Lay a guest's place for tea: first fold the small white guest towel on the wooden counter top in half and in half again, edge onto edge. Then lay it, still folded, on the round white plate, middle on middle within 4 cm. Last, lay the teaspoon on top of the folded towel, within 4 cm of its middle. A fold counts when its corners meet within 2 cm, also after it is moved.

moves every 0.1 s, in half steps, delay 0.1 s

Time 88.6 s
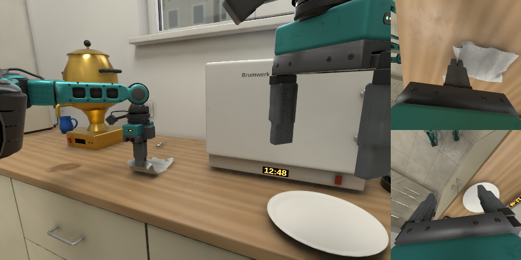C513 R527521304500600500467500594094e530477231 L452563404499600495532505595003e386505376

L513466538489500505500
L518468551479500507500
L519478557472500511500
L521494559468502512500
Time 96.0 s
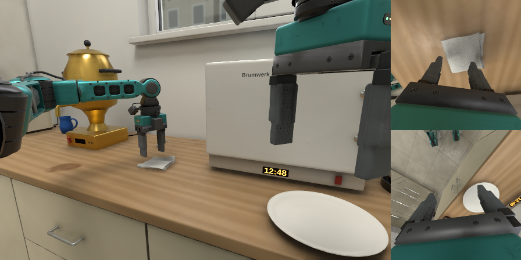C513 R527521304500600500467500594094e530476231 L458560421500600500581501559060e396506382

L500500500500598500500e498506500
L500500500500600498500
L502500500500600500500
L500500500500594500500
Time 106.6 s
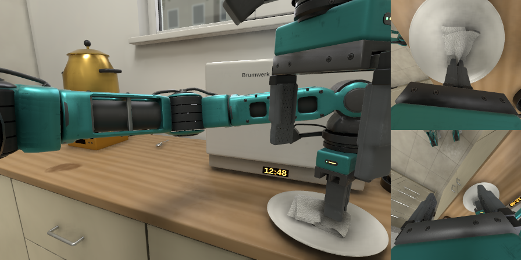C513 R527521304500600500467500594094e530476231 L560565339500600500580500559004e490518359

L502518500
L500516500
L500514500
L500510500
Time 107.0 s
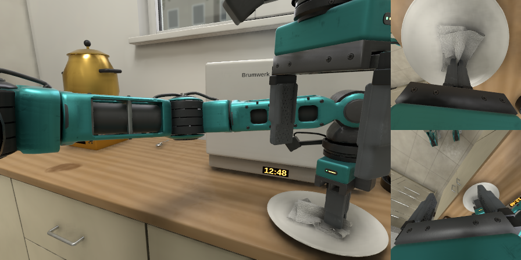C513 R527521304500600500467500594094e530476231 L560569339500600500581500559004e490520359

L500506500
hold
hold
L498506500500502500540
L500506500500502500540
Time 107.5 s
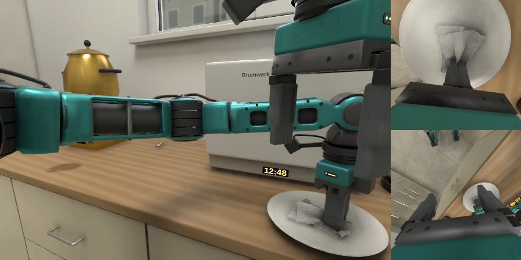C513 R527521304500600500467500594094e530476231 L560570339500600500581500559007e489520359

L500506500500500502540
L500504500500498502540
L498504500500500500539
hold
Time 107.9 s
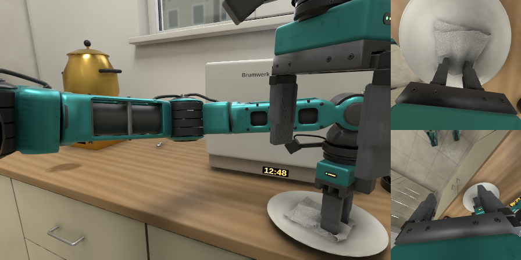C513 R527521304500600500467500594094e530476231 L560570339500600500581500559042e490520359

hold
hold
hold
hold
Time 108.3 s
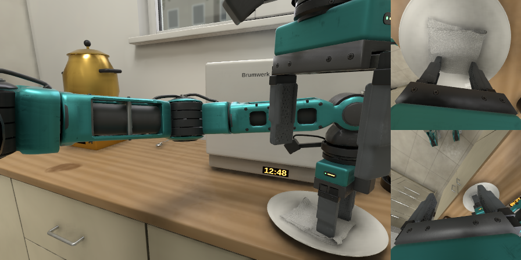C513 R527521304500600500467500594094e530476231 L560570339500600500581500559063e489520359

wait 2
L498496502
L498484504
L497460506e499476506
L495442505e497468508
L493438507e499470506
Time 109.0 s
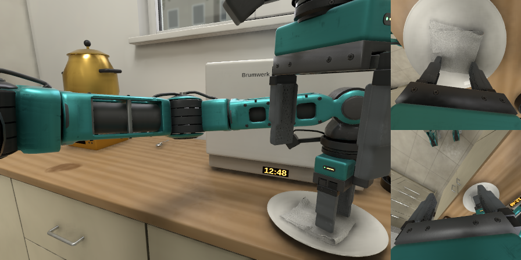C513 R527521304500600500467500594094e530476231 L560564340500600500581500559063e489516360

L495448507e500474504
L497470506
hold
hold
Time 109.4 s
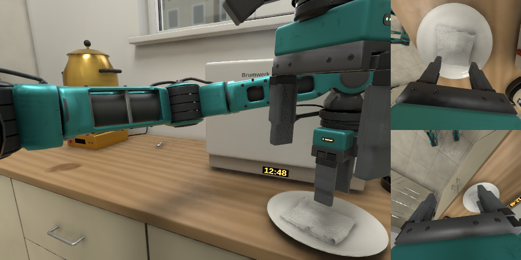C513 R527521304500600500467500594094e530477231 L559555341500600500581500559063e489513361

hold
L496486503
L487474510
L462474532
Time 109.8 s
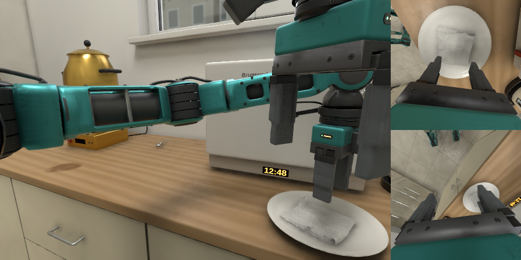C513 R527521304500600500467500594094e530477231 L558552342500600500581500559063e488512362

L435482552
L421490567506506503500
L417496572512512503500
L415500572514514504500
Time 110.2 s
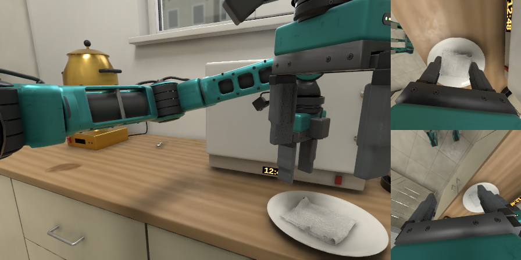C513 R527521304500600500467500594094e530477231 L542549356500600505583498555063e474512375

L414502574514514504500e419494551
L414504574516514504500
L417504572516514504497
L417504572514514504500
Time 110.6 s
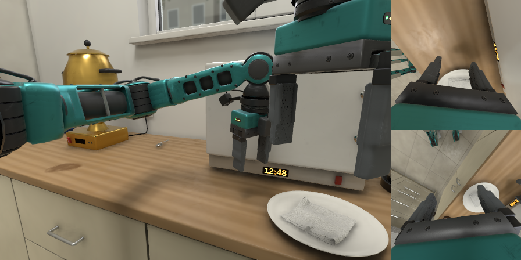C513 R527521304500600500467500594094e530476231 L523550372499599516589494545063e455512385

L417502572514514504494
L416502574516514504500
L418502575516514504496
L422502579516514504500
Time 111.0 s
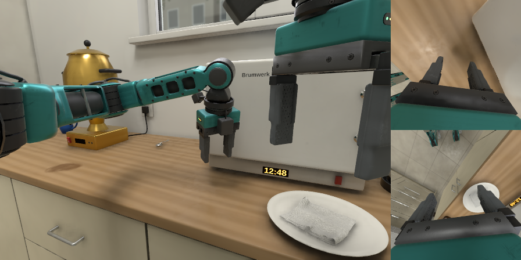C513 R527521304500600500467500594094e530476231 L504550388499596527593492535053e434511389

L425502582516514504497
L431502586514514504500
L434502591514514502496
L440502593516516502500
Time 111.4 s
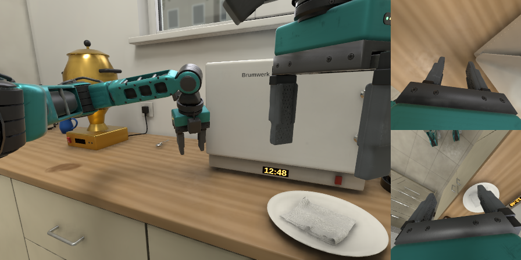C513 R527521304500600500467500594094e530476231 L488551407500593537597490523046e415510388

L444502594516516504497
L450502599516514504500
L455502601516514502497
L459500604516514502500
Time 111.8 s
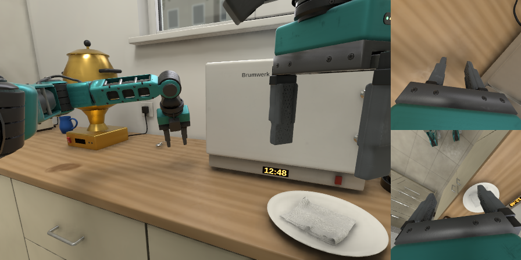C513 R527521304500600500467500594094e530476231 L476551428503588548599491511040e403509385

L459500604516514502496e477500493
L461500602516514502500e482504496
L461500604516514502500e488504497
L461500604514516502500
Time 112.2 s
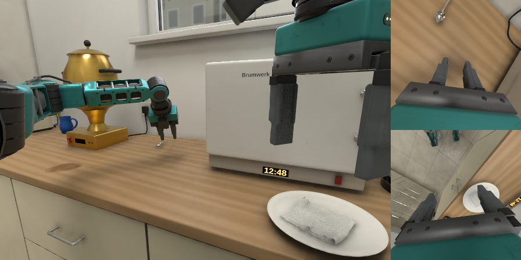C513 R527521304500600500467500594094e530476231 L467552451507582557600493499036e399509383

L461502602516514502500
L463502602516514502500
L463504602516516502497
L465510601516514502500
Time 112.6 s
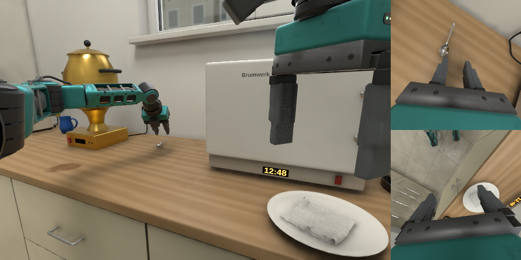C513 R527521304500600500467500594094e530476231 L458552474512575565599495487036e401509384

L468518593516514502500
L480526564516514502500
L490528535514514502500
L498520514508508501500
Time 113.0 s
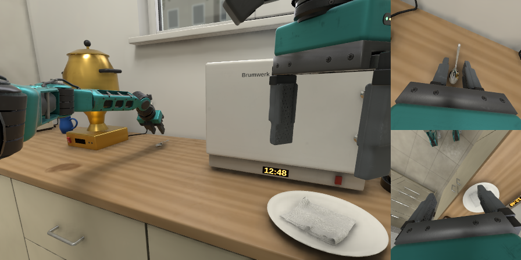C513 R527521304500600500467500594094e530476231 L452557488518568571597500476033e406511386

hold
hold
hold
L502500500
L504502502500500500495
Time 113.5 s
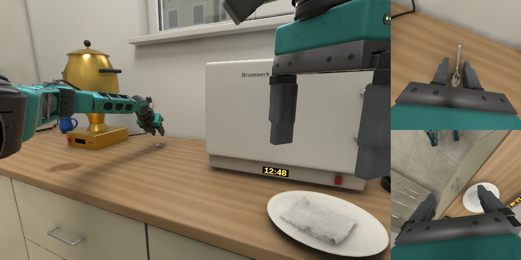C513 R527521304500600500467500594094e530476231 L452558489518567572597500475033e406511386

L512516514
L519532523500500500490
L519542523500498500500
L512542516
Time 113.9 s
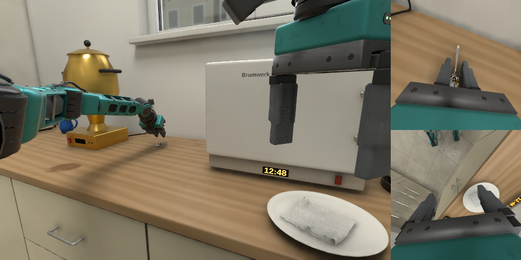C513 R527521304500600500467500594094e530476231 L455563492518567572597500475023e414514388

L505532509502498500500
L502522502
hold
hold
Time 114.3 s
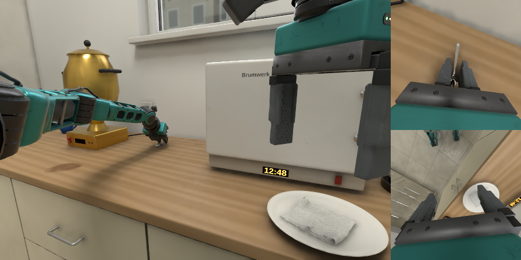C513 R527521304500600500467500594094e530476231 L456569494517567573597500477023e417515388

L500500500
L500500500500500500487
hold
L502502500
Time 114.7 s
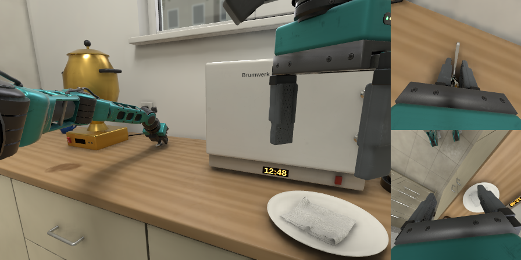C513 R527521304500600500467500594094e530476231 L456569494517567573597500477013e417515388

hold
L500500500500500500490
hold
hold
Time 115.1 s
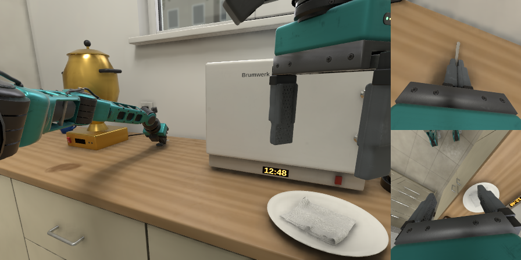C513 R527521304500600500467500594094e530476231 L456569494517567573597500477005e418516388

hold
hold
hold
L499484496
L497466488
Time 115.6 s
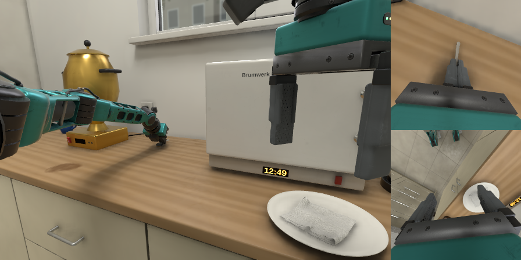C513 R527521304500600500467500594094e530476231 L456568493517567573597500477004e417515388

L500448468498502500500
L505438446498504500500
L512444423500512500500
L520460406500522500500e415482469
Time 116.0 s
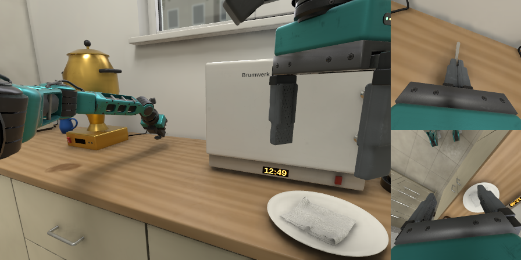C513 R527521304500600500467500594094e530476231 L458556482520567572596500472004e402509385

L525478396500526500500e424490466
L529490393498528498500
L530498391498528500500
L528502389498528500500
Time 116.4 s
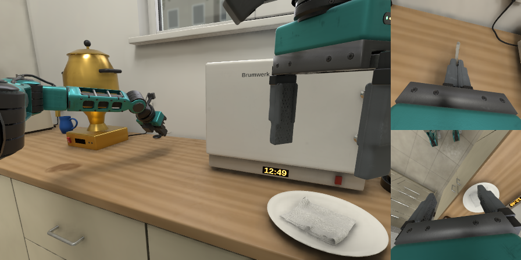C513 R527521304500600500467500594094e530476231 L464552459534566566589500454004e388507377

L530504389500528500500e456492468
L530502391500528500500e461500471
L530502391498528500500
L530502389498528502500
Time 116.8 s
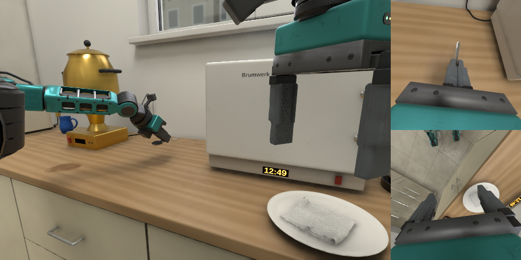C513 R527521304500600500467500594094e530476231 L470552436547566558578500437004e379505370

L532504389498528502500e476492479
L536504392498528500500e486500486
L541502394498528500500e495502495
L549502397500528500500e503502504
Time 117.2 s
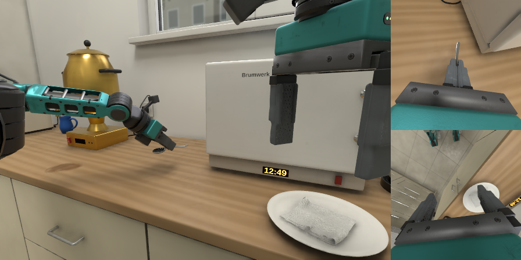C513 R527521304500600500467500594094e530476231 L478553412558567547563500422004e376505367

L557504400500528500500e516506516
L564502405498528500500e531508528
L571498412498526500500e549508540
L578500419500526500500e565512548
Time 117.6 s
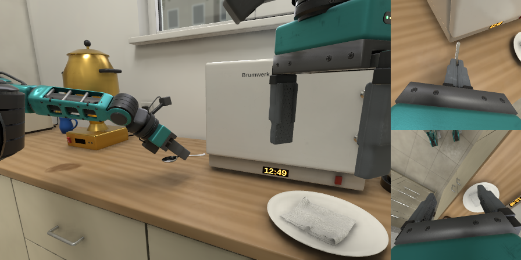C513 R527521304500600500467500594094e530477231 L492553391566567534546500411004e383506373

L584502426500528500500e575514549
L585500428500528500500
L587500430500526500500
L589500432500526500500
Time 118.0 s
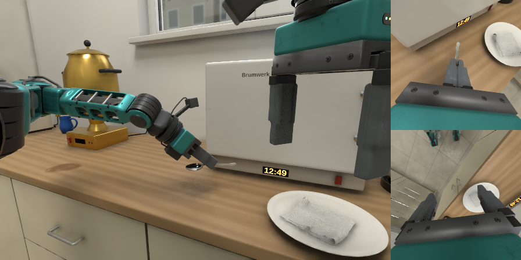C513 R527521304500600500467500594094e530476231 L511553375571567520527500404004e401510384

L589500432500528500500
L589498432500528500500
L587500432500526500500
L587502432500526498500
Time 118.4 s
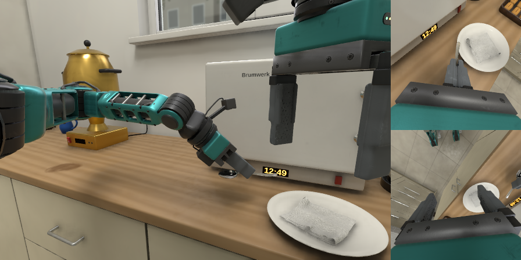C513 R527521304500600500467500594094e530476231 L531553361574567505506501400004e424513389

L587506434498526498500e601506496
L584512436500524500500
L578526441500518500500
L567540450
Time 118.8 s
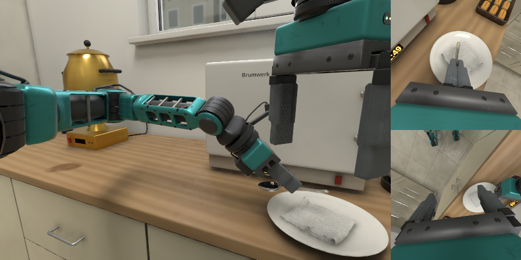C513 R527521304500600500467500594094e530476231 L550556347573567492489500401004e445516388

L542544471500502498500
L517542490
L502534498
L498524500
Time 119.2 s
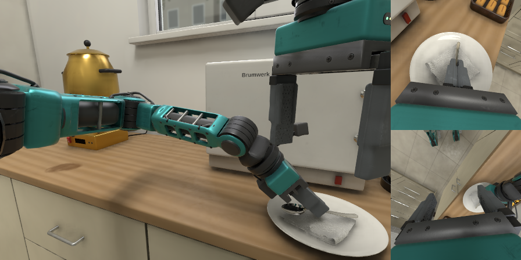C513 R527521304500600500467500594094e530476231 L556565342574567491488500401004e452520385

L498512502
L500504502
hold
hold
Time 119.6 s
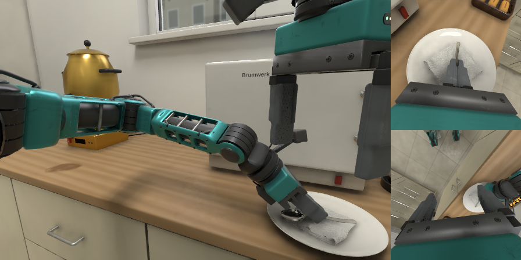C513 R527521304500600500467500594094e530476231 L556567343574567491488501401004e452521385

L500500500500500500514
hold
hold
hold
L500498500
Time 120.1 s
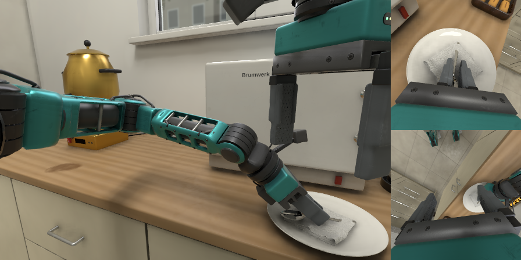C513 R527521304500600500467500594094e530476231 L556567343574567491488501401018e452521385

L496490500
L492476501
L486458502
L477442503500500500514
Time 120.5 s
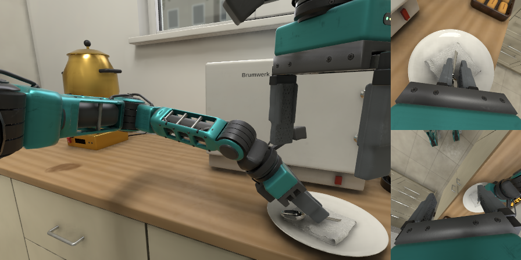C513 R527521304500600500467500594094e530476231 L554563343574567491488501401018e451519386

L463430504
L451424508500500500528
L442430509
L440438509500500502526
